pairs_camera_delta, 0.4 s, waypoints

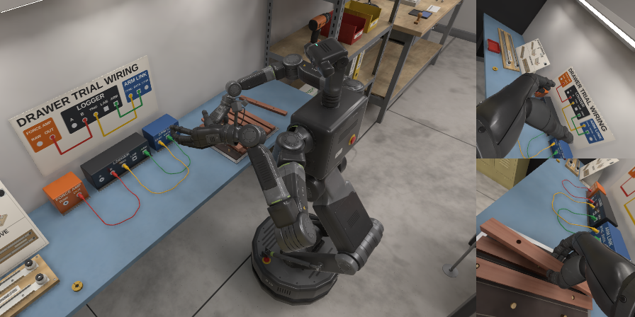R -84 -131 1686, 3 74 67, -74 46 -49, 22, tips 15 29 124, 21 65 125, 4 65 125, -12 65 122, -27 62 109. L -155 -119 1080, -57 -48 67, 81 -48 34, 96, tips 15 12 123, 21 -106 124, 4 -106 125, -13 -107 122, -28 -104 102. Base. Camera 1994, 0 -70 -71

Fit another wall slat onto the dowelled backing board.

R: position x=-24 y=+31 z=-6 rotation rx=-0.1 ry=-6.0 rz=-6.0 grip=-15 thumb thumb_x=+0 thumb_y=+20 thumb_z=-6 index index_x=-1 index_y=-12 index_z=-4 middle middle_x=+0 middle_y=-6 middle_z=-2 ring ring_x=+0 ring_y=-4 ring_z=-1 | L: position x=+0 y=+0 z=+0 rotation rx=+0.0 ry=+0.0 rz=+0.1
